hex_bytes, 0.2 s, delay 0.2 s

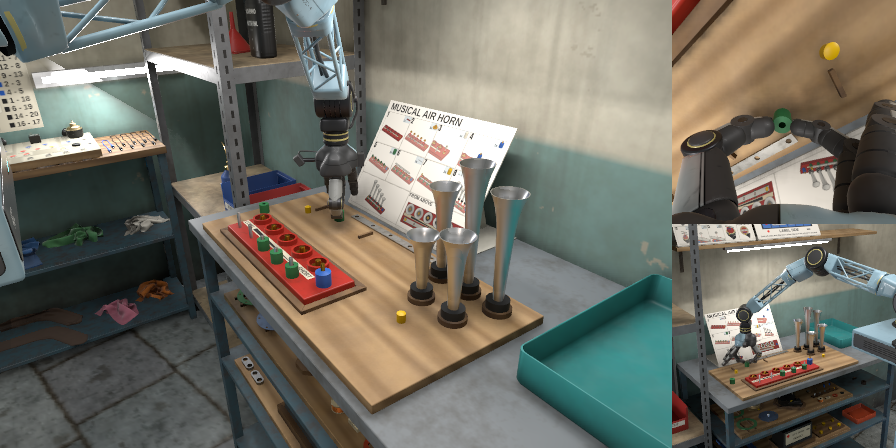R -13 485 1120, 0 100 0, 10 0 99, 19, tips 0 -24 157, 30 118 163, 0 18 159, -30 121 160. Base. Camera 523, -2 42 91, 100 4 0

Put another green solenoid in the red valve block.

8197E572D800800800FD08008008008008097F38008008008007E181A800800800
